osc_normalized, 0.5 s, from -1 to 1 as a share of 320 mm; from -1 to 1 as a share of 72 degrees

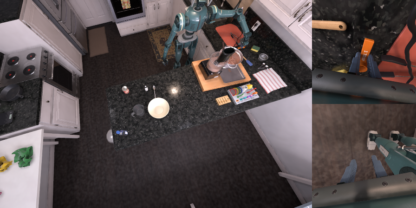R 3 -334 478, -8 26 -96, -21 94 28, 40. L 407 667 956, 0 34 -94, -100 -1 -1, 19. Base. Camera 1332 -839 2173, -33 5 -94, 27 96 -4

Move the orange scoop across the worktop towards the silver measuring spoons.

[0.000, 0.000, 0.000, 0.000, 0.000, 0.000, 0.27, 0.049, 0.171, 0.114, -0.004, -0.001, -0.130, 0.80, 0.000, 0.000, 0.000]
